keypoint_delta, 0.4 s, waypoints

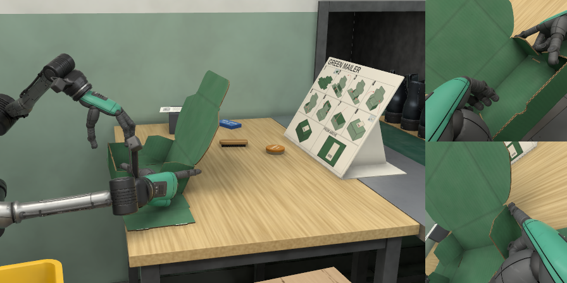R -141 413 1086, -35 20 92, 93 16 32, 96, tips 35 -25 116, 32 149 89, 6 40 64, -10 38 59, -22 38 55. L -261 361 1189, 6 100 0, -100 6 -5, 68, tips 16 -7 125, 21 -90 126, 4 -90 125, -12 -90 122, -27 -88 109. Base. Camera 1211, 0 29 96, 100 0 0

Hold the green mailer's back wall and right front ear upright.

R498507500500502500501497501t483504503i501502496m500500500r500499500l500500500 L506490587500496536477505462t499501500i500501500m500503500r500500500l499498499 B500500500
